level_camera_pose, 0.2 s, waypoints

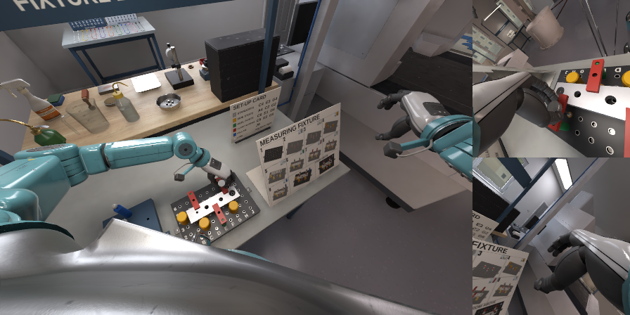R 378 276 321, 14 83 54, 20 -56 80, 65, tips 15 6 125, 24 87 125, 7 87 126. L -57 564 292, -1 100 0, -99 -1 12, 22, tips 17 -28 124, 24 -64 125, 6 -65 125. Base. Head 14 53. Camera 660, 0 80 60, 100 0 0
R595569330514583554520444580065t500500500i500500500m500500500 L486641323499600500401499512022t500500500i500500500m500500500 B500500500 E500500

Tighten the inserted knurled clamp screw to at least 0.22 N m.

R595569330514583554520444580066 L486641323500600500417500556007t499484495i499507498m500509497
